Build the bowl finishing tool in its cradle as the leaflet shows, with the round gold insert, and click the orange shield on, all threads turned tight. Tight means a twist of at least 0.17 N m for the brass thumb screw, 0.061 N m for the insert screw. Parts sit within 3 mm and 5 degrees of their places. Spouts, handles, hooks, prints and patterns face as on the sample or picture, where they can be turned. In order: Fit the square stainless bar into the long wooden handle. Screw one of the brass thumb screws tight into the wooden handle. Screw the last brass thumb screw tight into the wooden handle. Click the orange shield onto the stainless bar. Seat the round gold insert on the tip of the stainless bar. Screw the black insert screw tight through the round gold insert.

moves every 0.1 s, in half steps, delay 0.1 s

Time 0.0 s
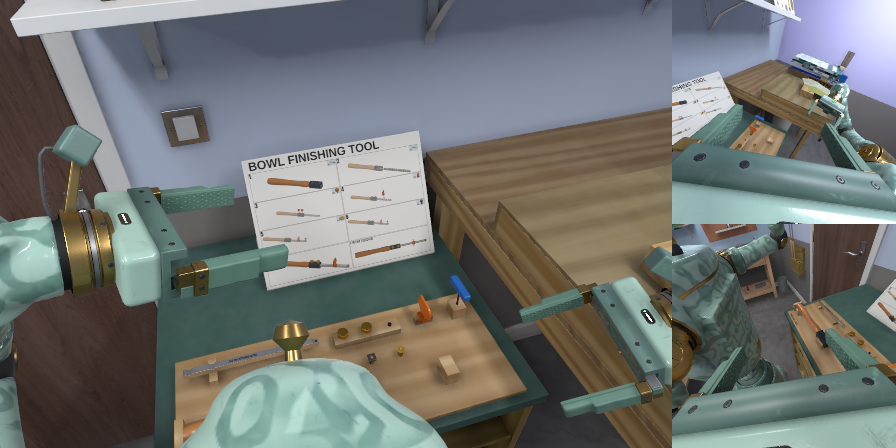C539 R555617327409541494492496600110e624651289 L480569337582526551554496416110e391611326

hold
R499494498e504490494 L499494498e493490492
R501480496e510468486 L501478496e480470480
R501462496e512446481 L500460494502500499500e476450468
R501448496502500499500e512432481 L499448492e477438466
R499444498e511430483 L499446496e482438468
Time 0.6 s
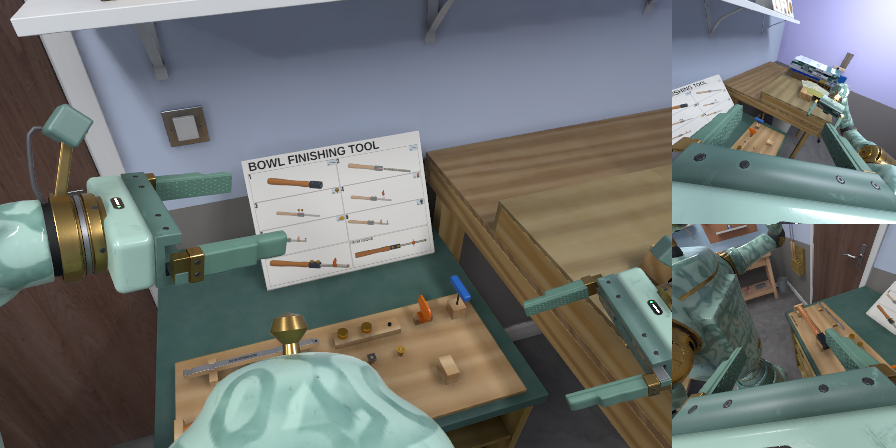C539 R556610327409541494492496600110e626641286 L480562336582525552554497416110e387602320

R500450500e510434486 L500450500e486444473
R501458502e506444487 L499458503e490452478
R501462502e505446485 L499460503e490456478
R499468503e503452484 L499468503e487460477
R498482501e503468486 L499484503498500501500e488474483
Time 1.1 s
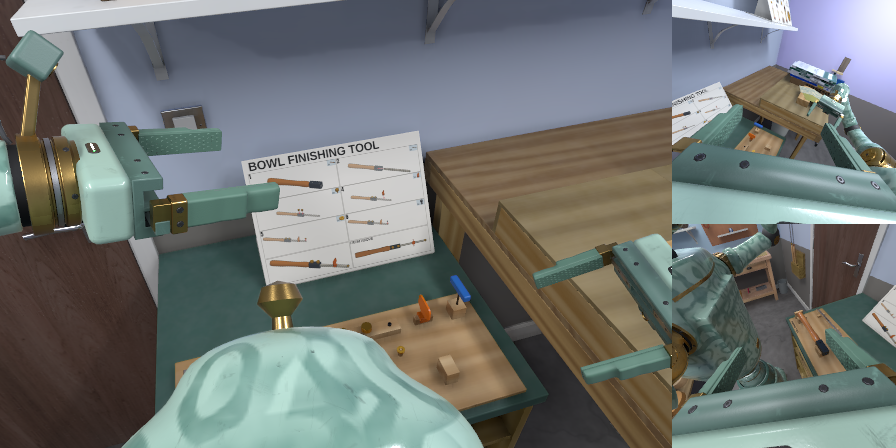C539 R556600327409541494492495600110e628628283 L480551336582525552554497416110e385591315

Le495488491
hold
R501498502
hold
hold
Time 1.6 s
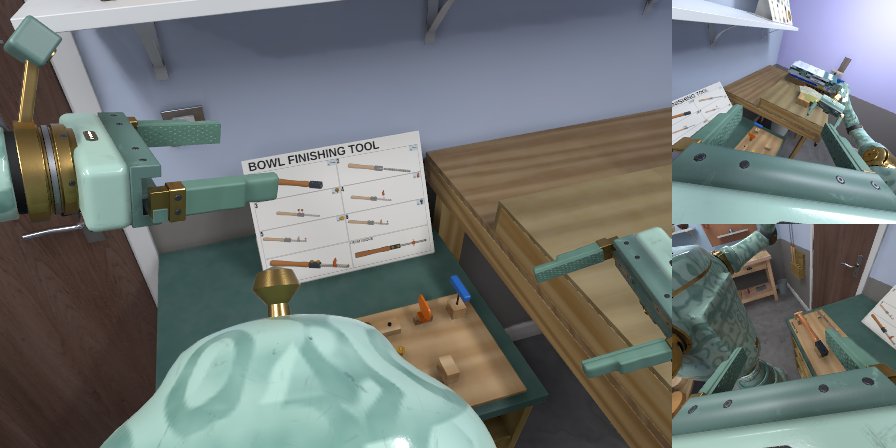C539 R555599328409541494492496600110e628624281 L480551337582526551554496416110e383587313

B502495500
B507484499
R504500501498500501500 B513471499
B518459498
B522450497
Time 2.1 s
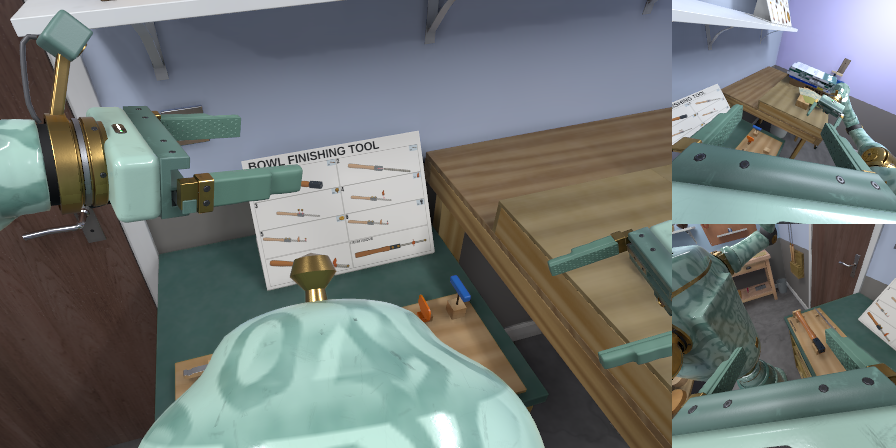C539 R563599331409541494492496600110e634624284 L487550340582526551554496416110e389587316

R503500501 B525444497
B526442497
B525443497
B523447497
B520455498
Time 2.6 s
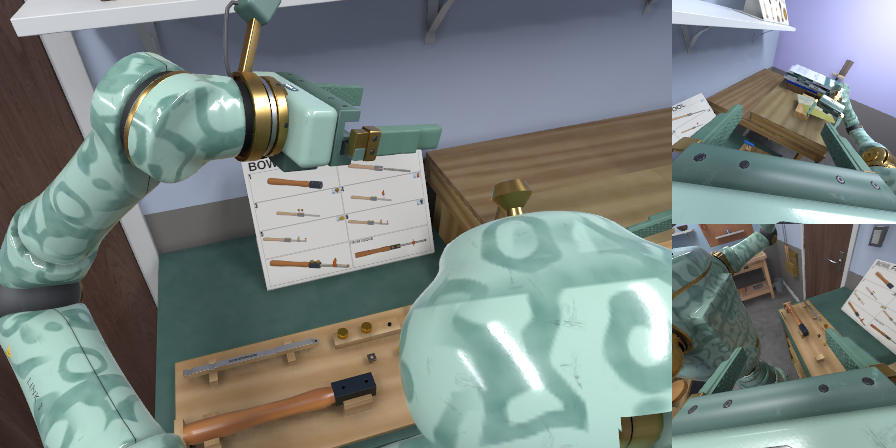C539 R593599345409541495493496600110e662624297 L517551356582526550553496415110e417587331

B516465499
B510478499
hold
hold
hold
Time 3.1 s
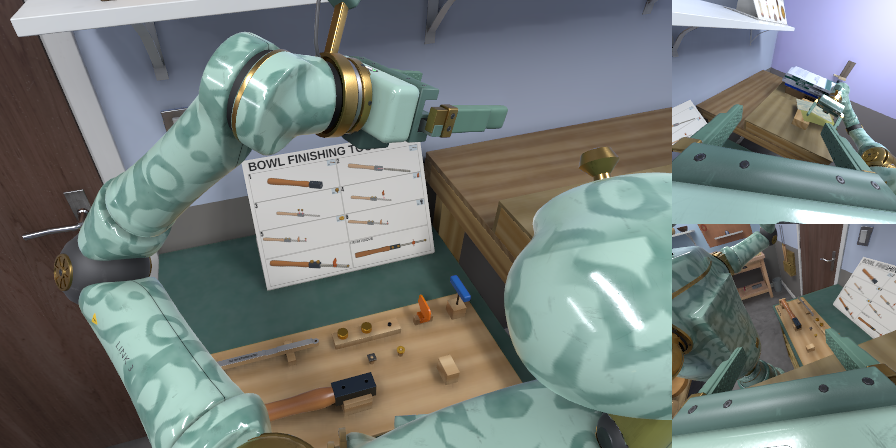C539 R606599352409540496494496600110e677624304 L530551362583526550553496415110e433587340

hold
hold
hold
hold
hold
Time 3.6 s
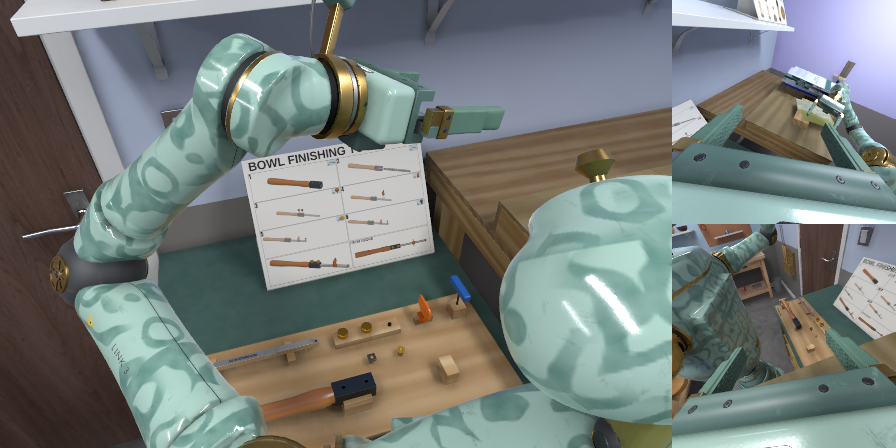C539 R605599351409541496494496600110e677624304 L530551362583526550552496415110e433587340

hold
hold
L490508501499500503500
L474518505499502504492
L452534509497504510500
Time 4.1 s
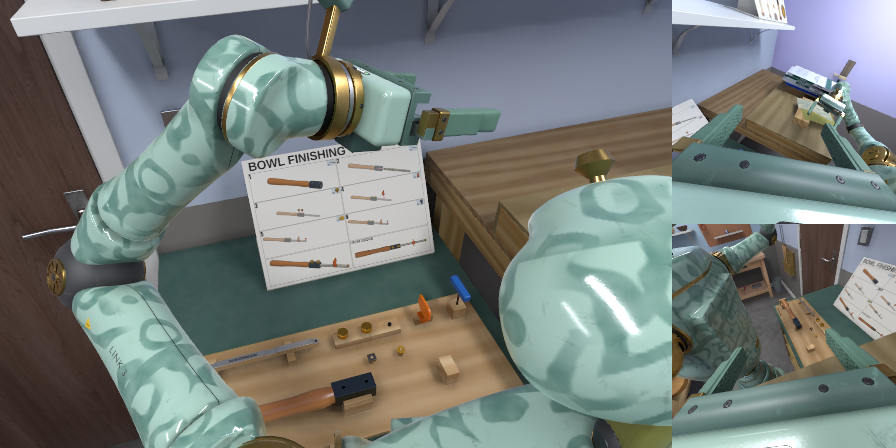C539 R605599351409541496494496600110e677624304 L528552362582527550552496415109e432588339

L436552512496506512494
L429568515497506514500
L427580516495506515494
L429584515495506515500
L429588515495508515494
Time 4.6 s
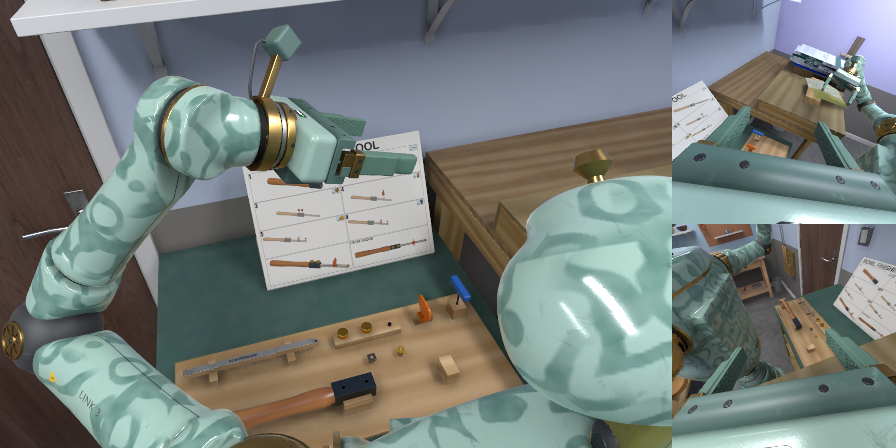C539 R605599351409541496494496600110e677624304 L511568366581538544548499412090e421599328

L433590514495508515500
L433592514495506515495
L435592515497506514500
L437594514496506512495
L439596513496506512500
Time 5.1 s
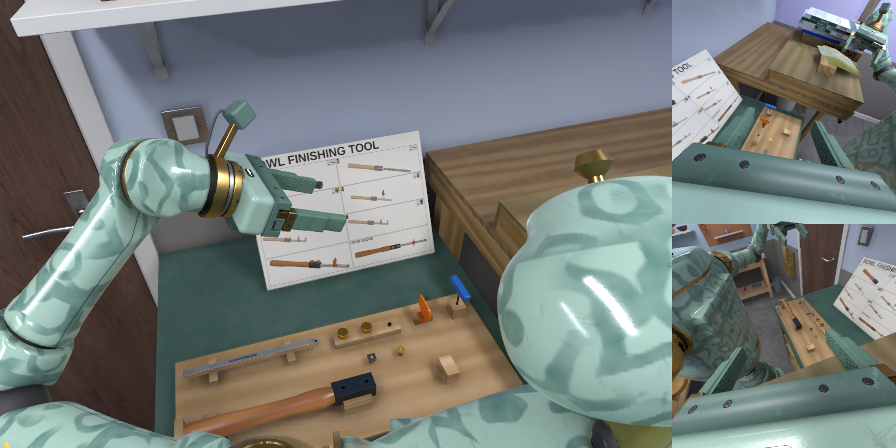C539 R605599351409541496494496600110e677624304 L494592370579548538543501410074e411608309

L439596513496506512495
L440594511497506514500
L440596511497506514496
L443596512496506512500
L443598512496506512495
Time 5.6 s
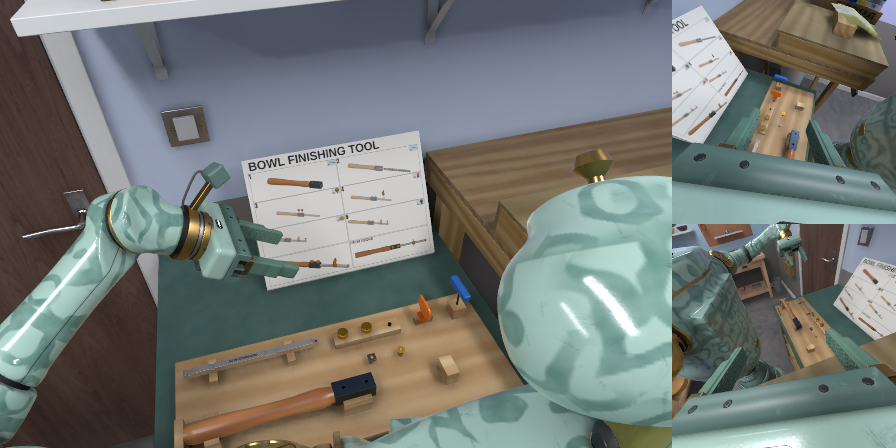C539 R605599351409541496494496600110e677624304 L478617373575558532537502407065e407608294

L443596512496506512500
L443598512496506512495
L445598511495506510500
L445598511495504510496
L445600511496504512500
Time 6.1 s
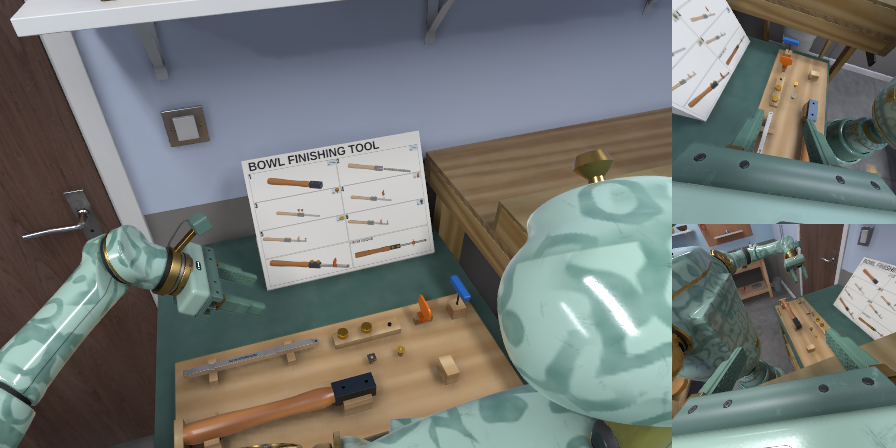C539 R605599351409541496494496600110e677624304 L463643376571566525532501405051e407610292

L446600511496506512496
L448598510497506510500
L451596511497504510500
L460588508497504510500
L474576505
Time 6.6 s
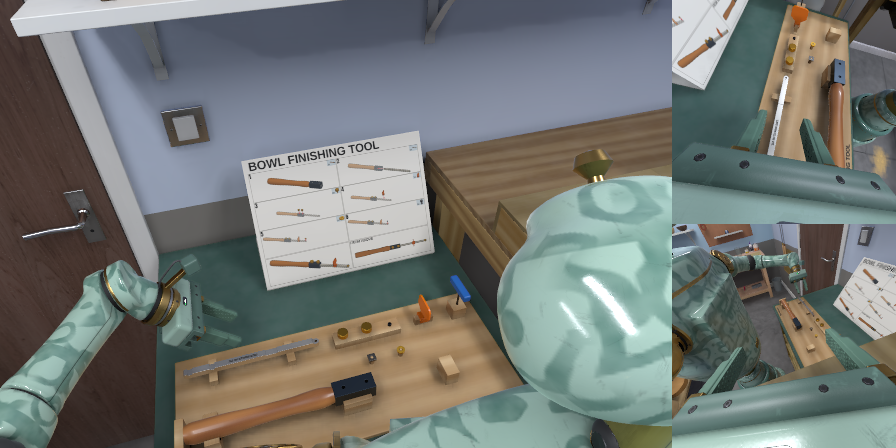C539 R605599351409541496494496600110e677624304 L449671379566573519527501404047e410621297

L488556502
L496540499499500503497
L500520500501500502497
hold
hold
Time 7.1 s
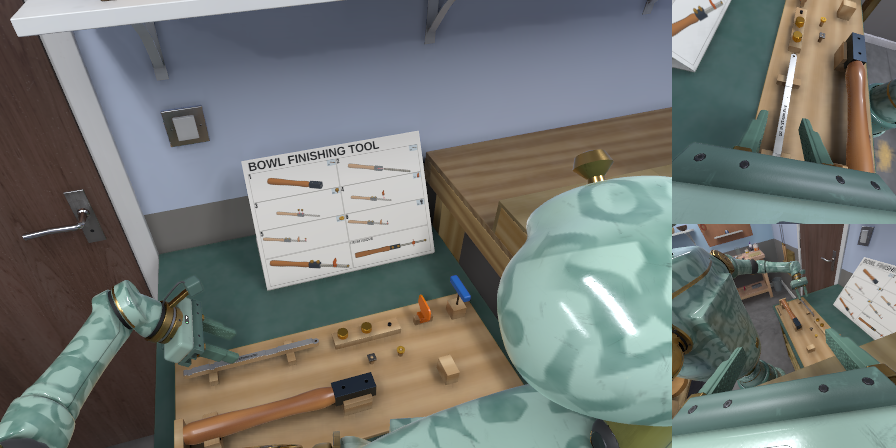C539 R605599351409541496494496600110e677624304 L448680380565574518526501403044e412625299

hold
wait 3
L504512501498500501497
L511526500498500501492
L517540500
L518550502500500500496
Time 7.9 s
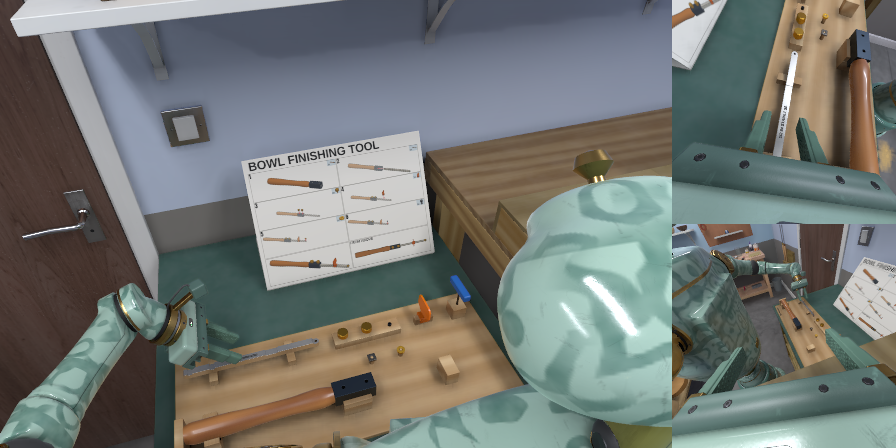C539 R605599351409541496494496600110e677624304 L449684380565574518526500403036e412626299

L513544502
L506532500
L502516499
hold
L499500498
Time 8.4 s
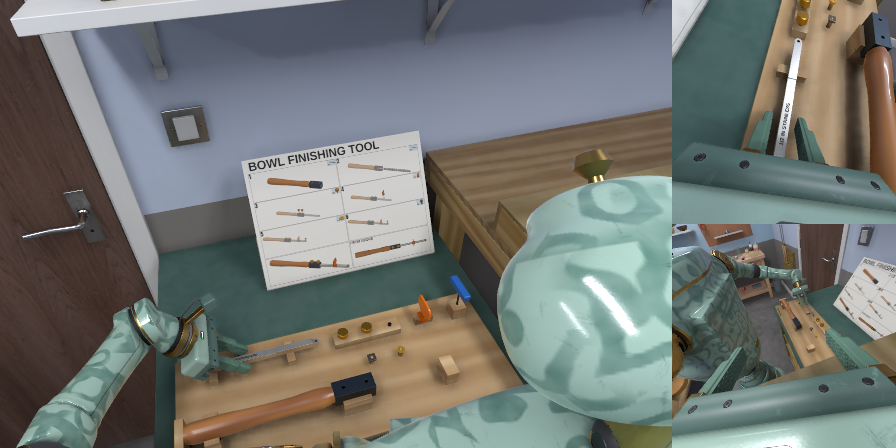C539 R605599351409541496494496600110e677624304 L451692380565574518526500403032e415631301

L499498498498500501468
hold
hold
L500500500
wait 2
L500486500
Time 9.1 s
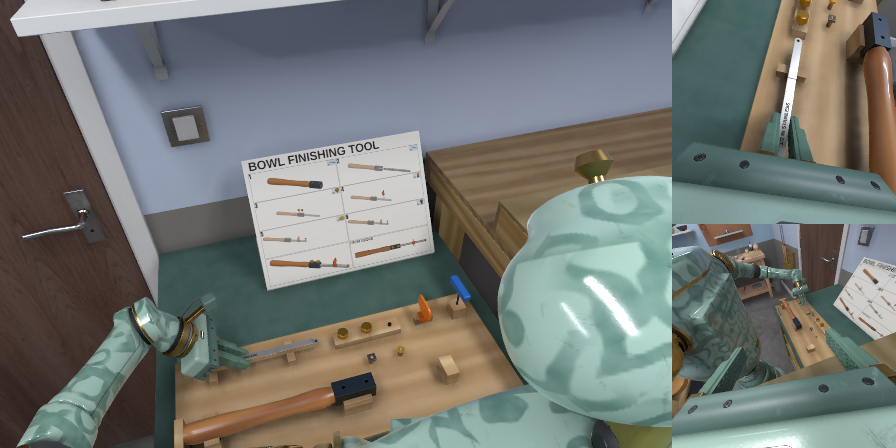C539 R605599351409541496494496600110e677624304 L451692380565574517526500403012e415631301

L502470499
L508442499
L518424498503500501500
L540416498501500502500
L563424499499500503500
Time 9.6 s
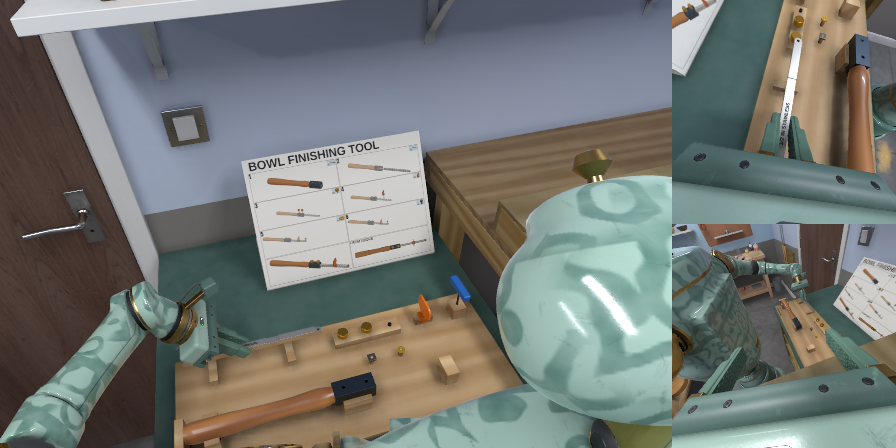C539 R605599351409541496494496600110e677624304 L454680380563575518526501404012e412626299

L588450496499500503500
L604476494499500503500
L614492493499502503500
L615496495499502503500
L614496493499500503500
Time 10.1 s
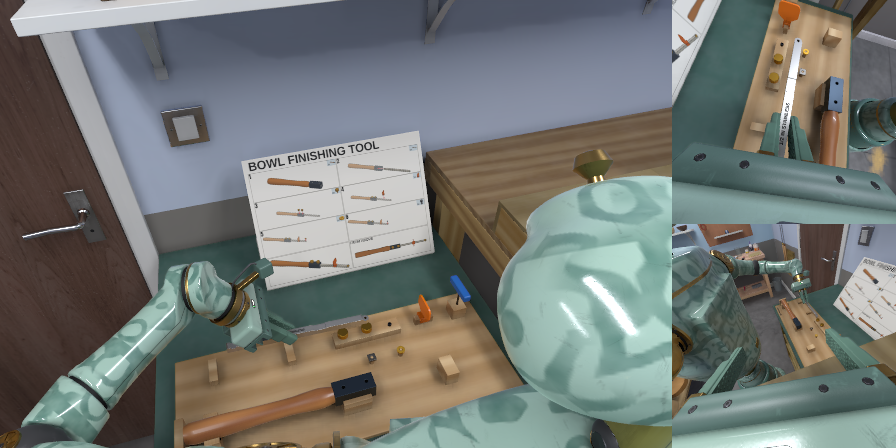C539 R605599351409541496494496600110e677624304 L479671379560578516526500403012e413626303

L614496491
L613496489
L616496490
L615496489
L614496487
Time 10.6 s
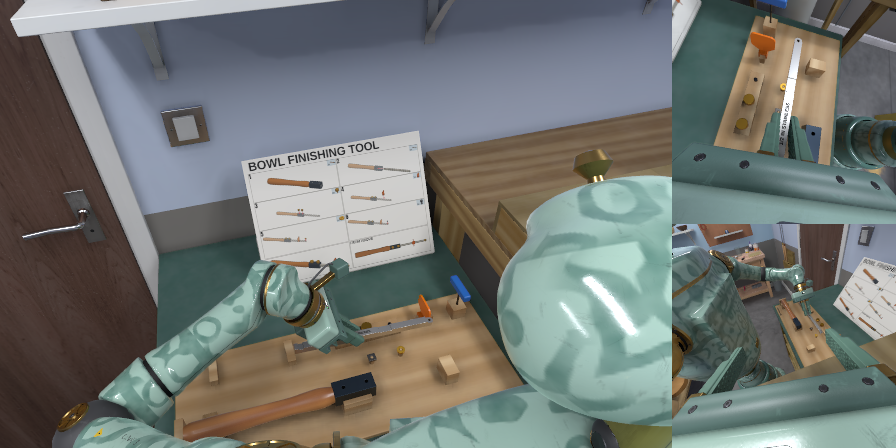C539 R605599351409541496494496600110e677624304 L509671377559579517527500404012e423636316

L614496485501500496500
L614500485502502493500e571544538
L607512483503502490500
L596530483
L563550486502500495500
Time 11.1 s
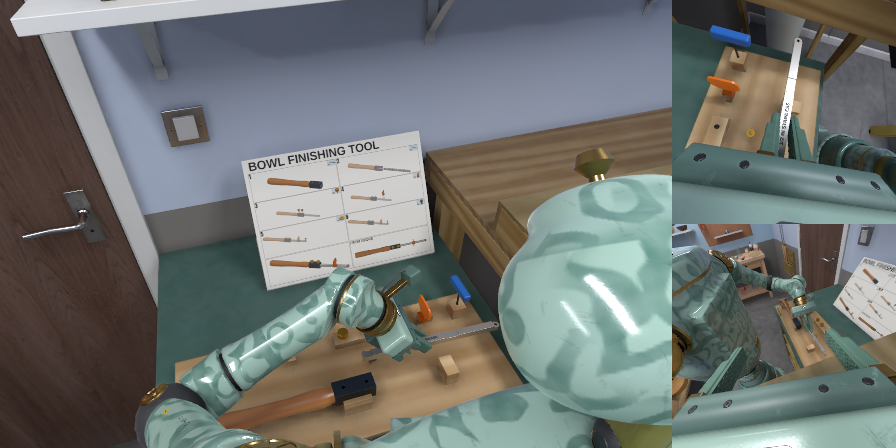C539 R605599351409541496494496600110e677624304 L538673373563576517526500403012e441646327

L529560492501500496500
L504554494
L497538497
L497518497
L497506499
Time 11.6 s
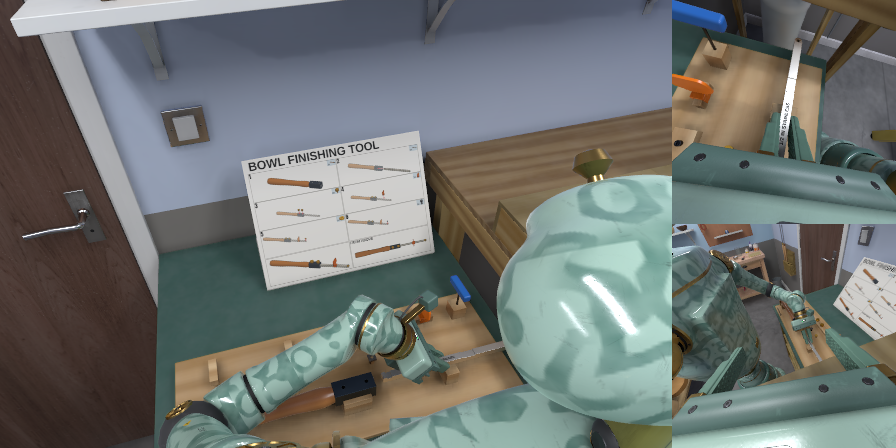C539 R605599351409541496494496600110e677624304 L544685372564575517526500403012e447653325

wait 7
L499496498
hold
hold
hold
L495500498501500497500
L490504497503500497500
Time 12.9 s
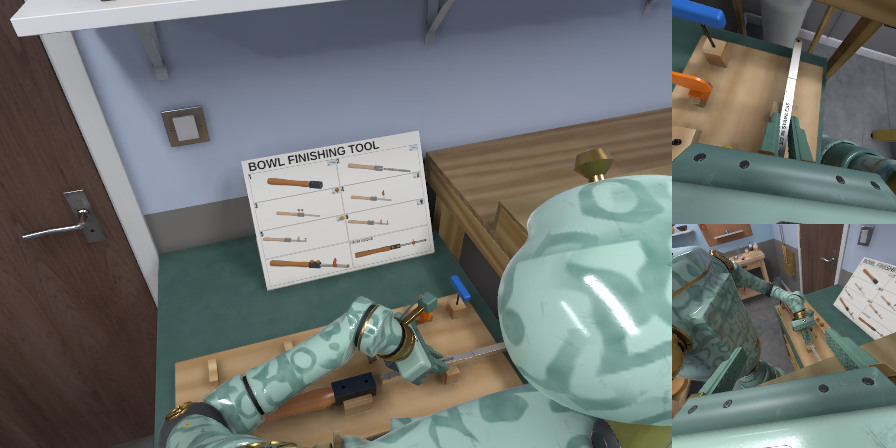C539 R605599351409541496494496600110e677624304 L544685372564575517526500403012e447654324

L488504496
L489502498
L488500496
L490498495
L490496495
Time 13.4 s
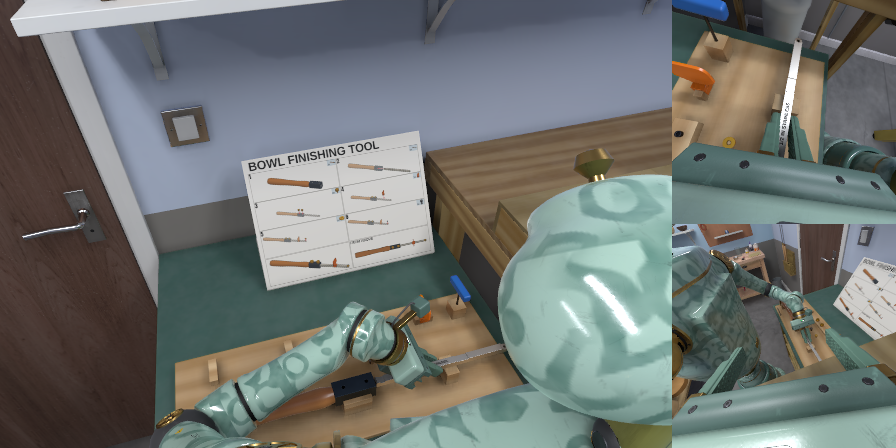C539 R605599351409541496494496600110e677624304 L541686371565574518526501403012e444654322

L490496497
L493498498
hold
hold
hold
L490496495
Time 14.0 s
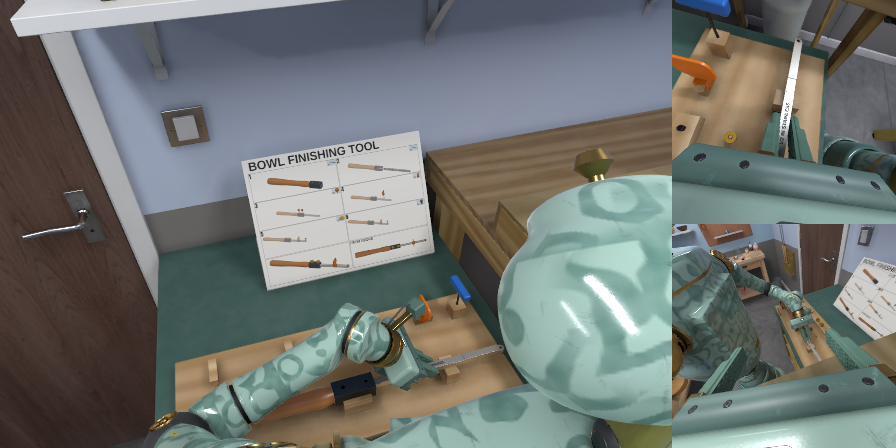C539 R605599351409541496494496600110e677624304 L539686371565574518526501403012e443653321

L478496493
L467498491
L460498489
L455498486
L457498486
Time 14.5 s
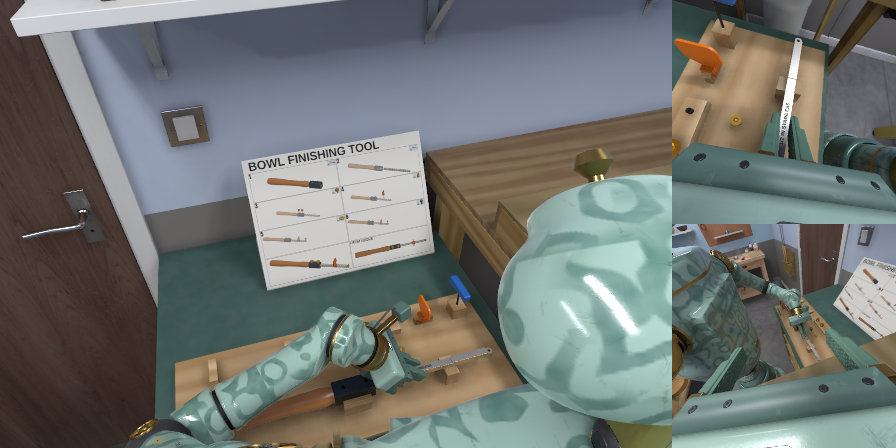C539 R605599351409541496494496600110e677624304 L532686369565573518526501403012e438652317

L464498489
L474498492
L483498495
L488498496
L490496497
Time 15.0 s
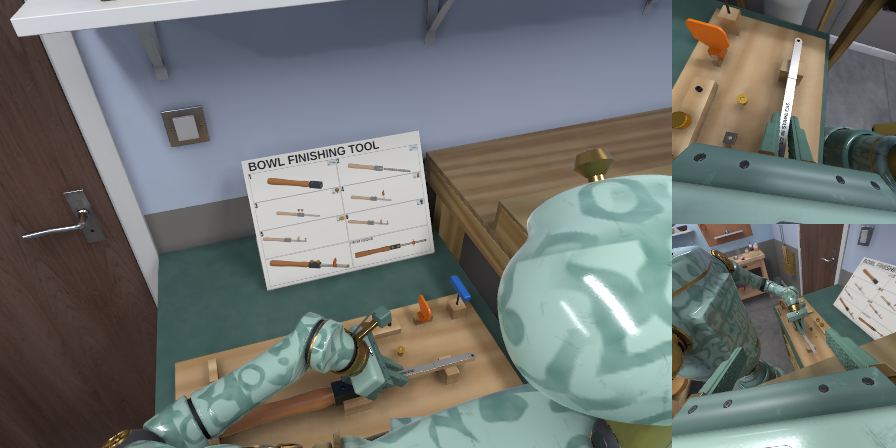C539 R605599351409541496494496600110e677624304 L525687367565574518526501403012e431649313

L492496496
hold
L497498499
hold
hold
L497498499500500500524
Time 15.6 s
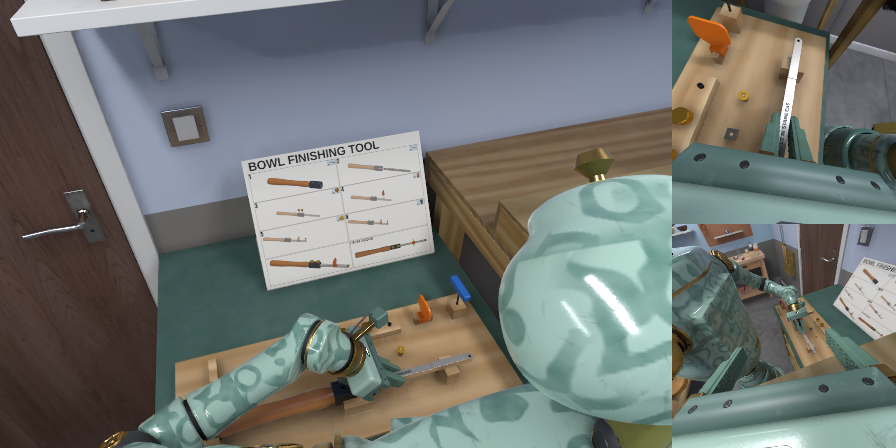C539 R605599351409541496494496600110e677624304 L524687366565574518526501403012e430648312

hold
hold
hold
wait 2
L499488498
L498476501501498502500
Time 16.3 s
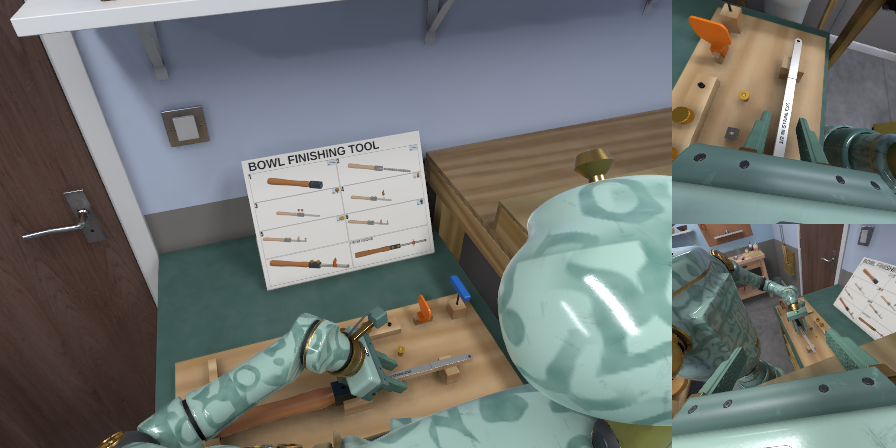C539 R605599351409541496494496600110e677624304 L523686366565574518526501403036e430648312

L486466515496488512500
L470464534490478525503
L450470556482466538500
L434484570475454549500
L428494577468450554500
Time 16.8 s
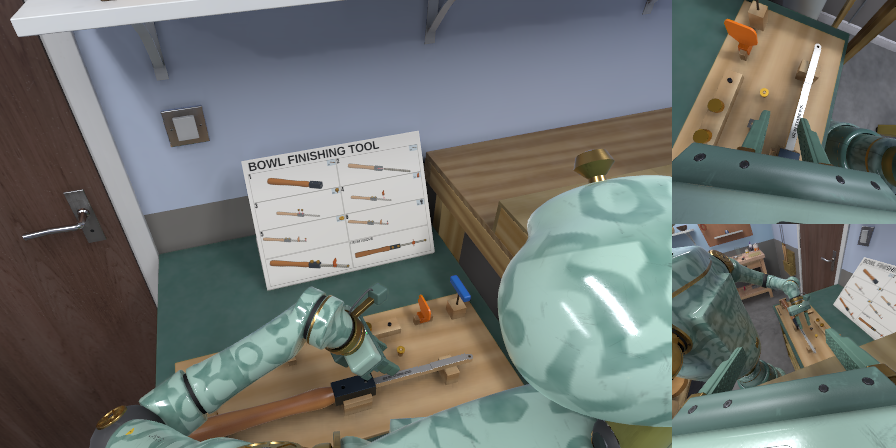C539 R605599351409541496494496600110e677624304 L517679373550584521540500408039e431642320

L428500577465450551500
L436506570464454543500e551440582
L448512557470462534500e547448566
L466516536480476522500
L484520514491490510500
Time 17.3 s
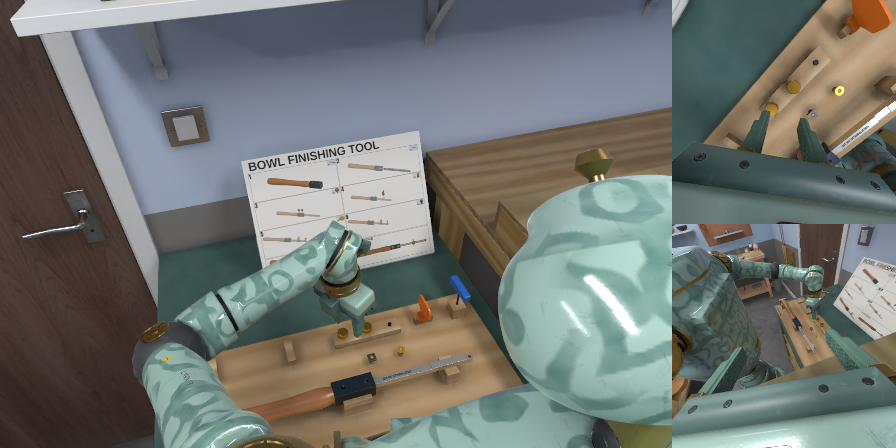C539 R605599351409541496494496600110e677624304 L501680391506600505574499432039e442628341

L494514502
L499506498501500502500
hold
hold
hold
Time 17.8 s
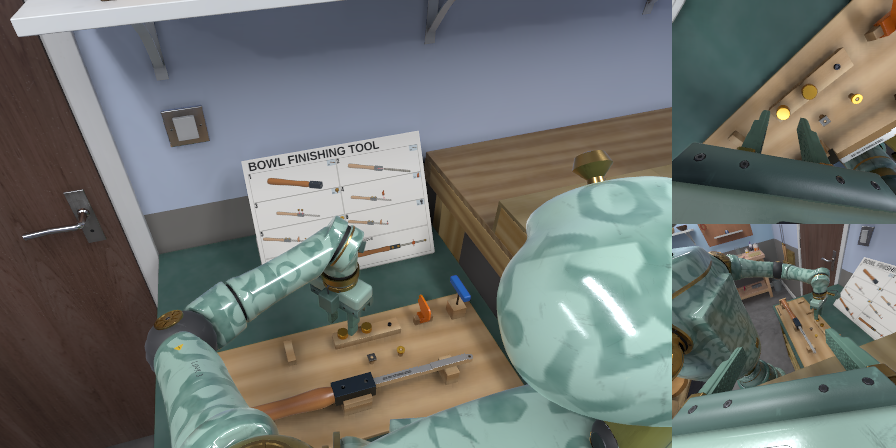C539 R605599351409541496494496600110e677624304 L499683393500600501577500436039e445627343

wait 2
L499510498500500500497
L497520499500500500495
L498526501
L500526500
L501524497
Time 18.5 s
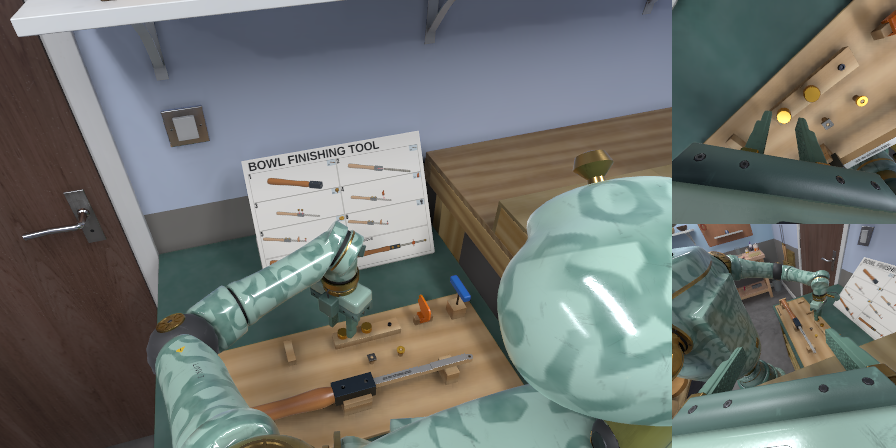C539 R605599351409541496494496600110e677624304 L498686393500600501577500436034e445629343

L500518500
L500510500
hold
L499500498
L499500498500500500466
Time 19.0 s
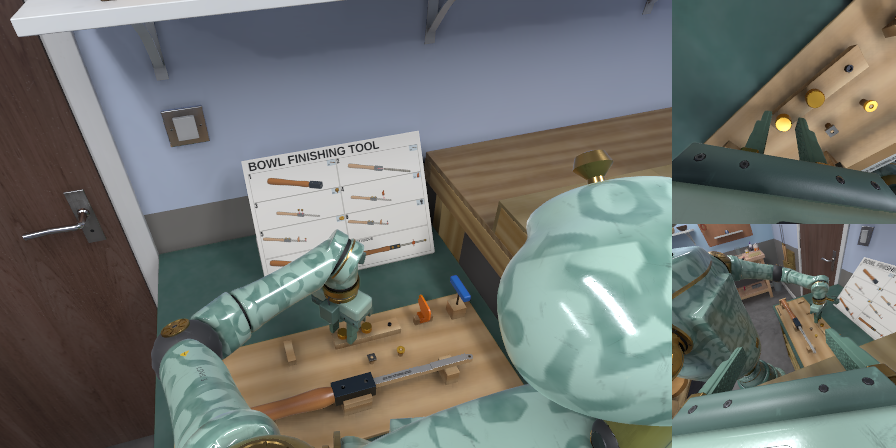C539 R605599351409541496494496600110e677624304 L499691393500600501577500436034e446631342

hold
L500498500
hold
hold
hold
L499486498
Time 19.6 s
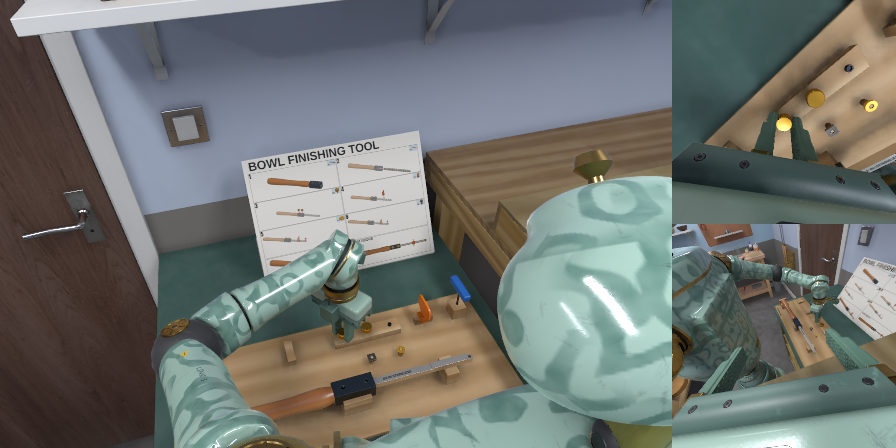C539 R605599351409541496494496600110e677624304 L498691393500600501577500436020e446631342

L499474498
L499460496500496500500
L500450489498488501500
L499440468500464500500e476466498
L499436445500438500500e464468489
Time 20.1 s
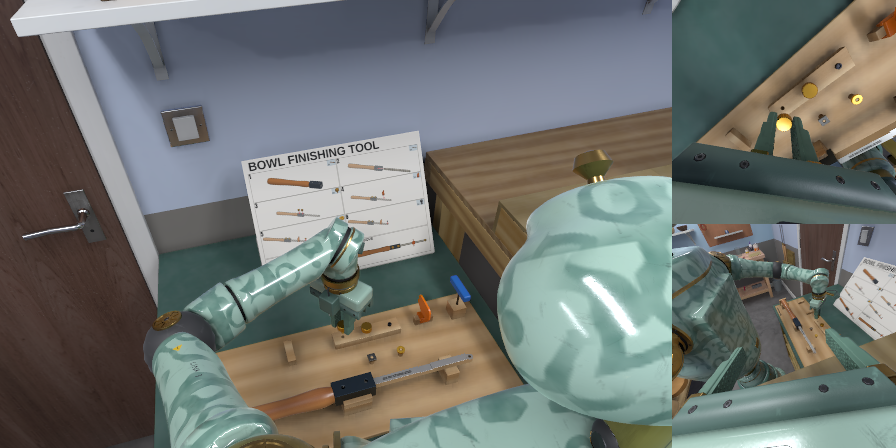C539 R605599351409541496494496600110e677624304 L499682392500600501581500441020e444627343

L499442426498418501500e464484481
L498452418498408501500e467490478
L498468418498404501500e470498475
L500480417497404499500e472500476
L500496417497408499500e476508475
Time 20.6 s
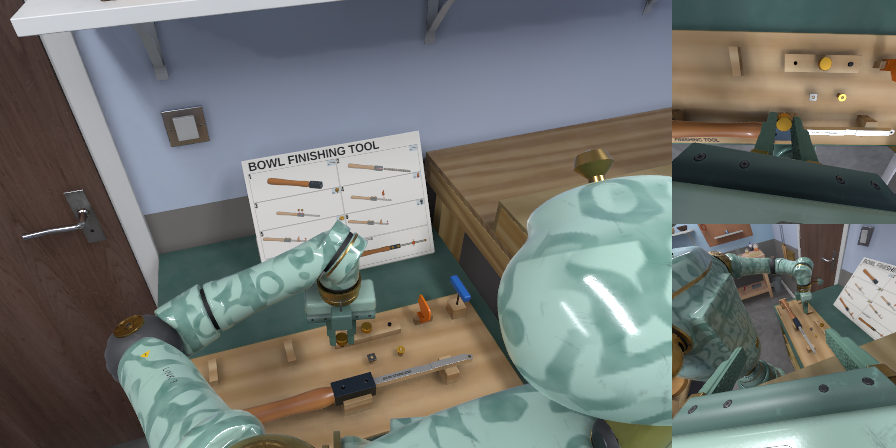C539 R605599351409541496494496600110e677624304 L498669373500600502599500514020e435623338

L498508424498414501500e480510475
L499518449498442501500e489514481
L499524475498472501500
L501516491
L501506497500498500500
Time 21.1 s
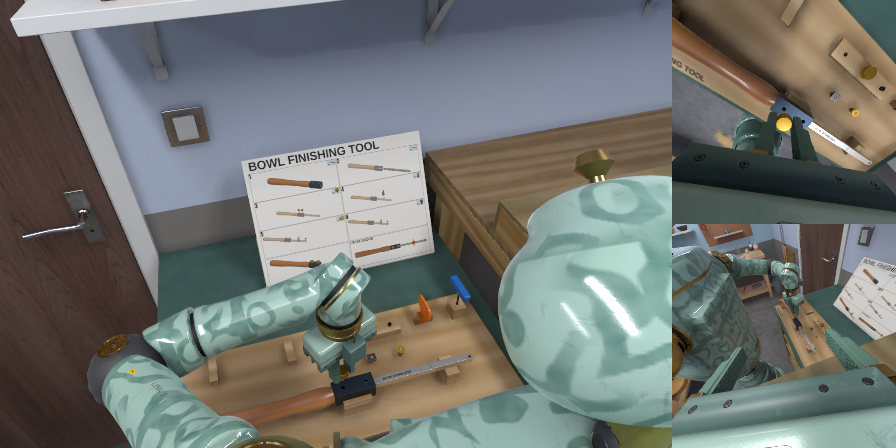C539 R605599351409541496494496600110e677624304 L498673360500600501579499561020e431626333

hold
hold
hold
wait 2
L500506500
L500514500
